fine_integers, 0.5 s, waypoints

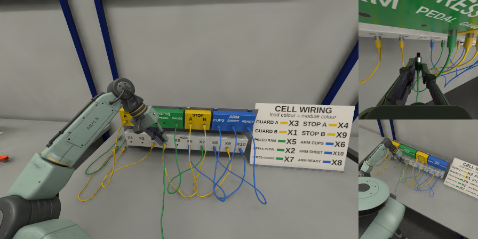R 651 130 173, 16 -47 -87, 0 -88 47, 14. Base. Camera 247 11 481, 88 10 -46, 12 -99 0
65066,13037,17258,26395,602,2167,1396,0,0,0

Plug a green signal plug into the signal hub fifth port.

67713,8429,9374,25994,974,2785,13,3,0,-1
